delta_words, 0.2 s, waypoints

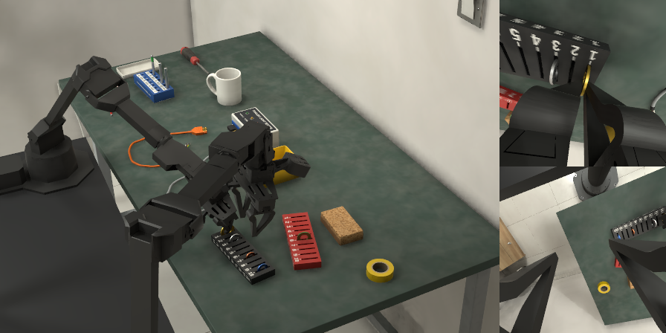R -41 1027 1320, -9 99 -4, -35 1 94, 66. L -103 1253 1596, 30 94 18, -51 -1 86, 2. Camera 1292, -2 56 83, 100 4 0

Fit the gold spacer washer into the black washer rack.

R right 0 tipaway 0 L right 0 tipaway 0 close 2
